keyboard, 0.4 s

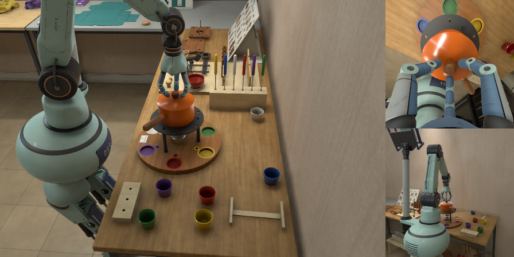R -81 635 1022, -2 100 -1, -9 -1 -100, 39, tips 0 -27 146, 24 14 146, -24 14 146. Base. Camera 882, -2 62 79, 100 3 0

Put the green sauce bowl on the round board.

> a4 r29 s35 q3 j1 z6 thumb 0 -4 0 index 5 2 0 middle -4 3 0
